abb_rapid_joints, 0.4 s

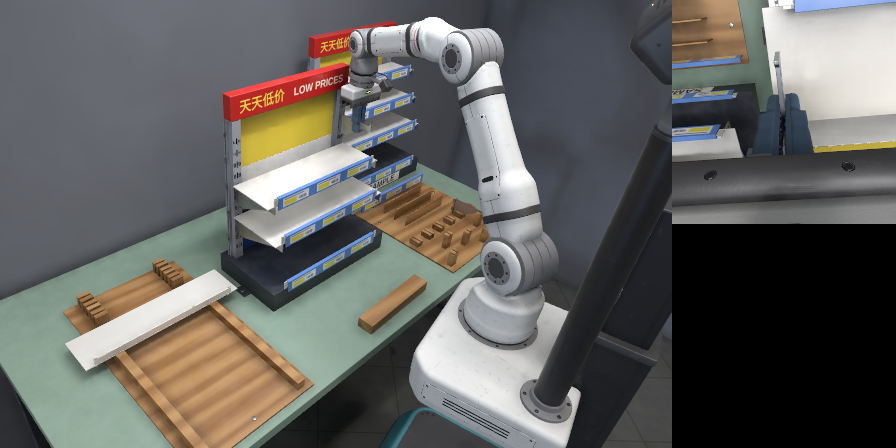R joints 29 32 76 0 72 -17, 593 -293 349, -1 0 -100, 21 98 0, 2. Torso joints 450. Base. Camera -20 883 937, 40 -72 -57, -84 -53 8
MoveAbsJ [28.8,32.4,75.8,-0.2,72.2,-16.5], vmax, fine, tool0;
g_MoveTo 2.2;
Set_torso [450.3];
Set_base [0.0,0.0,0.0];

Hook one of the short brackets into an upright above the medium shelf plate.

MoveAbsJ [29.0,31.2,78.6,-0.2,70.3,-16.6], vmax, fine, tool0;
g_MoveTo 0.1;
Set_base [0.1,0.0,0.0];
